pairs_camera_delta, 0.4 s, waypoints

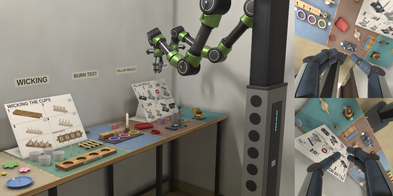R 196 -253 2490, 2 99 15, 30 14 -94, 14, tips 0 -16 145, 12 15 146, -12 15 146. L 74 -182 2213, 1 98 18, 39 -17 90, 33, tips 0 25 146, 12 -25 147, -12 -24 147. Base. Camera 1426, 0 -98 -19

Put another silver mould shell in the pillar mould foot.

R: position x=+0 y=+0 z=-1 grip=+1 thumb thumb_x=+0 thumb_y=+0 thumb_z=+0 index index_x=+0 index_y=+0 index_z=+0 middle middle_x=+0 middle_y=+0 middle_z=+0 | L: position x=+0 y=+0 z=-1 grip=-1 thumb thumb_x=+0 thumb_y=+0 thumb_z=+0 index index_x=+0 index_y=+0 index_z=+0 middle middle_x=+0 middle_y=+0 middle_z=+0 | base forward=+53 left=-97 turn_left=-0.1
